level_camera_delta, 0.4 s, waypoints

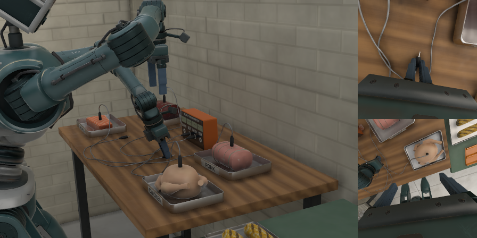R -75 282 1399, 0 100 0, 27 0 -96, 110. L -72 582 1667, 28 95 11, 36 0 -93, 11. Base. Camera 1446, -1 26 96, 100 5 0

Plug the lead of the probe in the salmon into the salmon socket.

R500500500 L501460510499500500489 B500500500
